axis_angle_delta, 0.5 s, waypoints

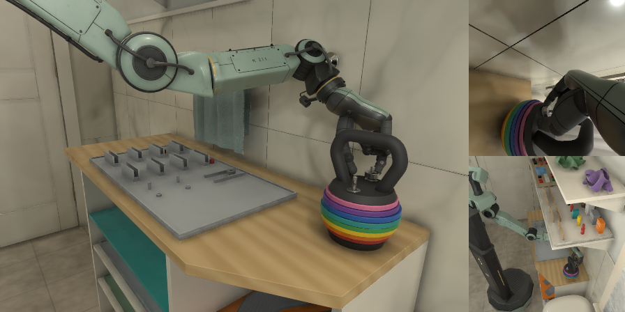R 326 -699 135, -48 -3 -88, 5 -100 0, 16, tips 20 32 149, 21 81 150, 8 52 90, -13 48 80. Base. Camera -331 -515 345, 95 13 -29, 14 -99 1

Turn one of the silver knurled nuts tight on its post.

position: -0.4 -2.2 0.0; rotation: 0.70 -0.68 -0.22 0.2; gripper: 1.5; thumb: 0.0 0.0 0.0; index: 0.0 -0.1 -0.1; middle: -0.1 0.0 0.0; ring: 0.0 0.0 0.0
base: 0.0 0.0 0.0
